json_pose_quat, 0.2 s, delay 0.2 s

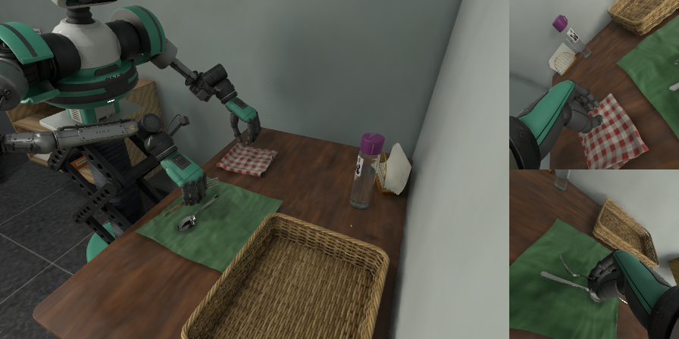R 500 -131 72, 1 7 -100, 99 -10 0, 0, tips 15 42 123, 21 51 124, 4 51 124, -12 49 121, -28 50 109. L 501 140 115, 0 1 -100, -100 1 0, 16, tips 15 -31 124, 21 -63 126, 4 -62 125, -13 -63 122, -27 -65 110. Base. Camera 944 -634 589, -39 74 -55, 89 46 -2
{"right": {"position": [0.500, -0.131, 0.072], "rotation": [0.022, -0.743, -0.669, -0.026], "gripper": 0.000, "thumb": [0.015, 0.042, 0.123], "index": [0.021, 0.051, 0.124], "middle": [0.004, 0.051, 0.124], "ring": [-0.012, 0.049, 0.121], "little": [-0.028, 0.050, 0.109]}, "left": {"position": [0.501, 0.140, 0.115], "rotation": [0.002, -0.704, 0.710, 0.001], "gripper": 0.016, "thumb": [0.015, -0.031, 0.124], "index": [0.021, -0.063, 0.126], "middle": [0.004, -0.062, 0.125], "ring": [-0.013, -0.063, 0.122], "little": [-0.027, -0.065, 0.110]}, "base": [0.000, 0.000, 0.000]}

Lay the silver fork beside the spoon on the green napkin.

{"right": {"position": [0.508, -0.105, 0.037], "rotation": [0.018, -0.720, -0.693, -0.024], "thumb": [0.016, 0.049, 0.120], "index": [0.021, 0.045, 0.122], "middle": [0.004, 0.049, 0.124], "little": [-0.027, 0.049, 0.109]}, "left": {"position": [0.500, 0.140, 0.115], "index": [0.021, -0.062, 0.125], "middle": [0.004, -0.063, 0.125]}}
